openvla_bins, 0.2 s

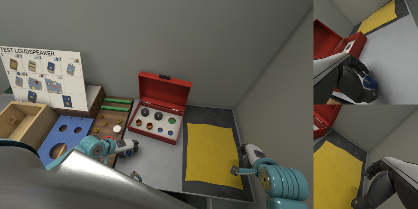R 324 220 544, 0 61 80, 44 -71 55, 65, tips 15 7 124, 21 87 126, 4 87 125. L -136 236 686, 0 60 80, -85 42 -32, 47, tips 15 -15 124, 21 -78 125, 4 -78 126. Base. Head 24 53. Camera 720, 0 -61 -79

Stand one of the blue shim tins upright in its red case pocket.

128 128 128 128 128 128 173 128 128 128 128 128 128 128 128 128 128 128 129 128 128 128 127 128 128 128 128 128 128 128 128 128 128 128 128 128 128
